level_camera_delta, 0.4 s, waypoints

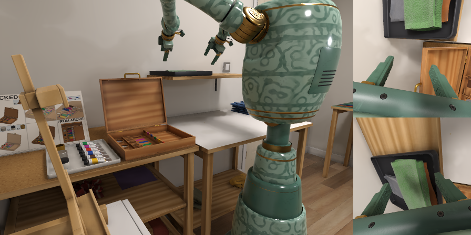R 212 -53 1447, -37 76 53, 40 64 -65, 84. L -73 -71 1288, -21 67 71, 19 74 -65, 70. Base. Camera 397, 0 23 97, 100 0 0

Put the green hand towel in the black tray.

R488507519471491506488 L500500501500500500501
